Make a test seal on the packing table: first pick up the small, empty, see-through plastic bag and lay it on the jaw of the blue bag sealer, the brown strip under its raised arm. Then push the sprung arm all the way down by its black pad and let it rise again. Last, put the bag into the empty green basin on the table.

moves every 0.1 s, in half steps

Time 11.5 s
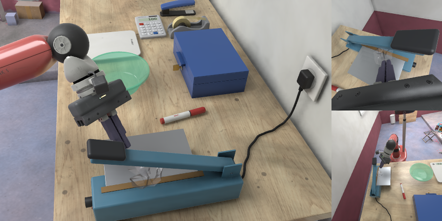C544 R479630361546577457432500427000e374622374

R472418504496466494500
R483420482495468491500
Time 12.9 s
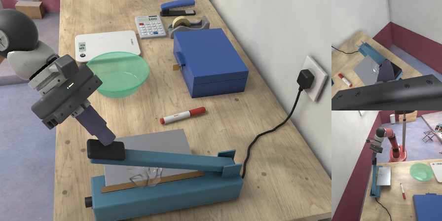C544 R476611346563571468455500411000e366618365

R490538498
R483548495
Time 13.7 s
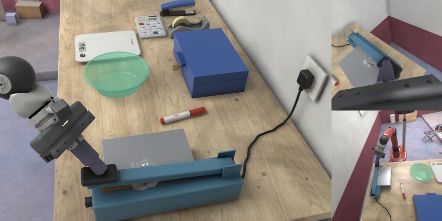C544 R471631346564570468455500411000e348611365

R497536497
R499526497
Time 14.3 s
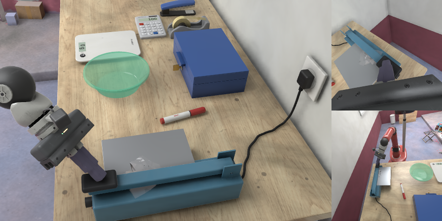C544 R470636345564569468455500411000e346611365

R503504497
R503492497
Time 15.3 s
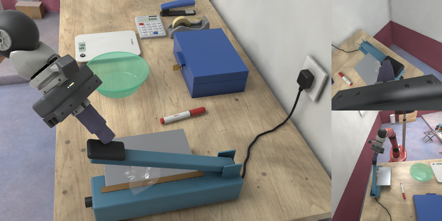C544 R475611350563571468455500411000e364617366

R493492558501506503500
R494524556502514505540
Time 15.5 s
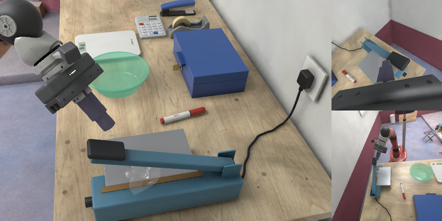C544 R475611355562571467453500412000e367618368

R501552546506522507500
R507568529507528509500
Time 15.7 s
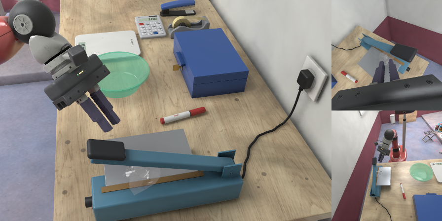C544 R475616361557573464447500415013e368619371

R515572511506530507500
R520566498503532503500
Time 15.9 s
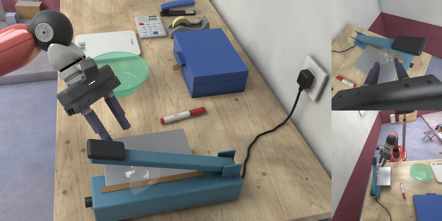C544 R477626363549576458435500424040e371621373

R520552489498532499500
R522544483497528497500
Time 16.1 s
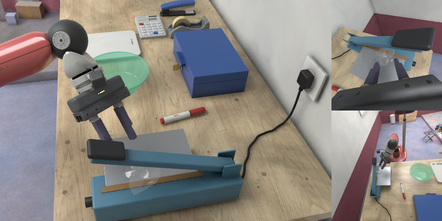C544 R479631362545576453428500430040e375623375

R516530483497522497500
R510518487499514497500
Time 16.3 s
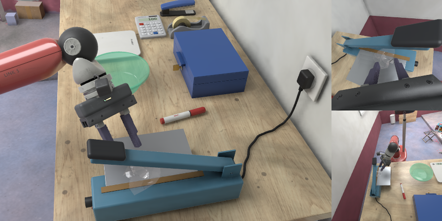C544 R481634360542575449422500437040e378625377

R503506493498506499500
R500502496
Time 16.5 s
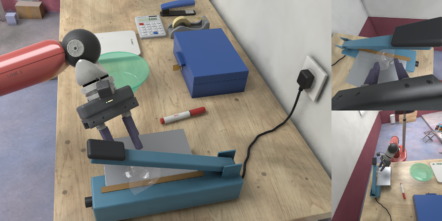C544 R482635359541574447421500439040e379626377

hold
hold
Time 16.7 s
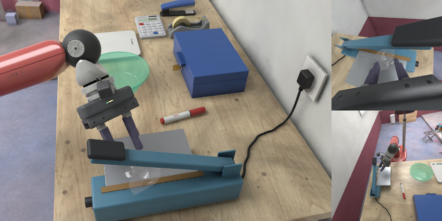C544 R482636359541574447421500439040e379626377

R505502493
R513508488499500497500
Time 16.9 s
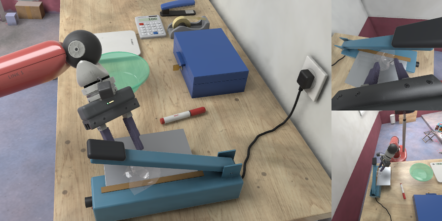C544 R483636359541574447421500439040e379626377

R527516483497500497500
R533522479495500496500
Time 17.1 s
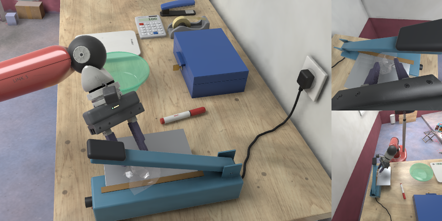C544 R485637358542573446421500439040e381627377

R530528480495500496500
R521530485497500497500
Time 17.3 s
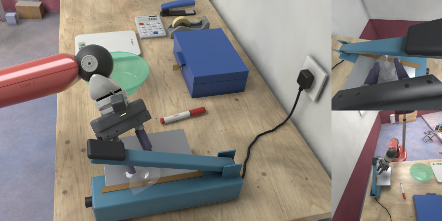C544 R489641355543571444421500439040e382629376

R508526490
R502524496
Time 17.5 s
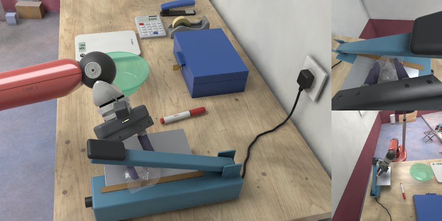C544 R490645354543571444421500439040e382628376

R498516499
R497510501
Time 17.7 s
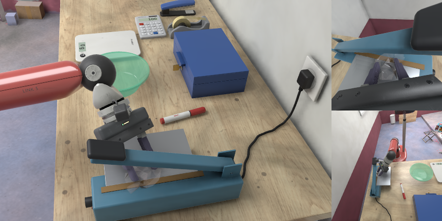C544 R490646354543571444421500439040e381628376

R498504499500500500500
hold
hold
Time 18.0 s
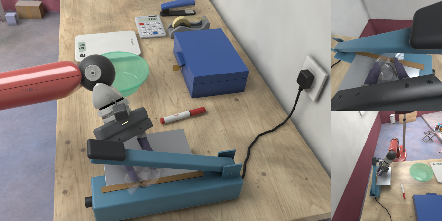C544 R490646355544570444421500439040e381628376

R500506500502500501490
R500506500502500501490
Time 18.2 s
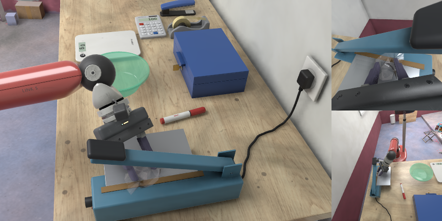C544 R490646355544570444421500439039e381628376

R499506497500500500490
R499506497500500500490
